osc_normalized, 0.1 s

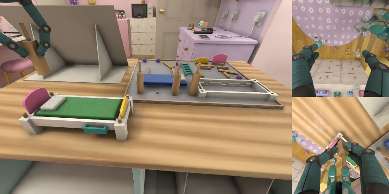R 571 -94 980, -1 0 -100, -8 -100 1, 13, tips 0 -15 145, 12 16 146, -12 16 147. L 300 390 1097, 0 0 -100, -76 -65 0, 112, tips 0 66 145, 12 -64 147, -12 -64 147. Base. Head -46 35. Camera 170 -62 1058, 57 -59 -57, -72 -70 0

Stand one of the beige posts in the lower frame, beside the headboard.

[0.007, 0.008, -0.078, 0.000, 0.000, 0.000, 1.00, 0.000, 0.000, 0.000, 0.000, 0.000, 0.000, 0.000, 0.000, 0.000, 0.000, 0.000, 0.000, 0.000, 0.000, 0.000, -0.79, 0.000, 0.000, 0.000, 0.000, 0.000, 0.000, 0.000, 0.000, 0.000, 0.000, 0.000, 0.000, 0.000, 0.000]
